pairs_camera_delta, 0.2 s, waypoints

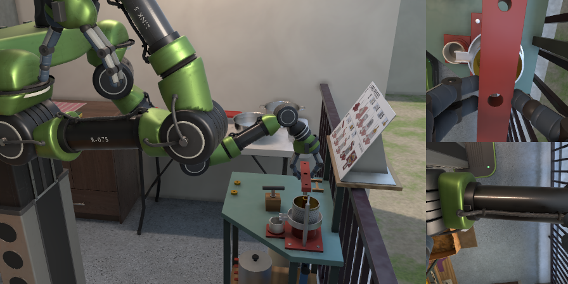R -246 -123 767, 1 92 40, 98 7 -19, 126, tips 0 -75 146, 12 74 147, -12 74 147. L 332 115 1485, 7 92 39, 98 0 -19, 26, tips 0 20 144, 12 -23 146, -12 -23 146. Base. Camera 1762, -1 -92 -40

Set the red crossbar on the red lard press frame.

R: position x=-1 y=+0 z=+0 | L: position x=+9 y=+13 z=+1 rotation rx=+0.1 ry=-0.1 rz=+0.3 grip=-15 thumb thumb_x=+0 thumb_y=-28 thumb_z=-13 index index_x=+0 index_y=+27 index_z=-12 middle middle_x=+0 middle_y=+27 middle_z=-11 | base forward=+0 left=+0 turn_left=+0.0
